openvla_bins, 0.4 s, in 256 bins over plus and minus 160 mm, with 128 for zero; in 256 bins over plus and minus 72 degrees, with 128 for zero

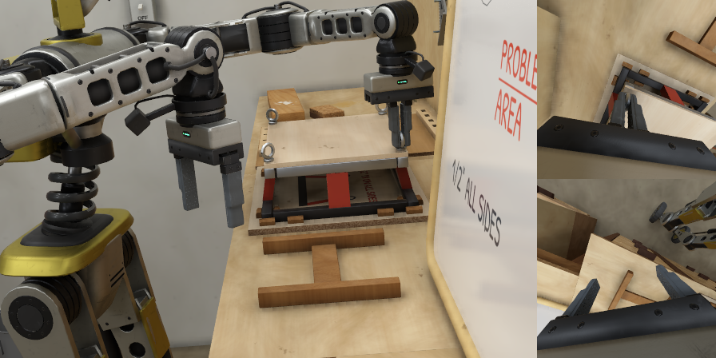R -75 39 1055, 9 96 28, -59 -17 79, 99. L 234 -70 1406, 9 95 29, -98 13 -12, 7. Base. Camera 492, -10 -95 -28

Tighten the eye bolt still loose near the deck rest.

128 128 128 128 128 128 229 128 128 128 136 206 151 0 128 128 128
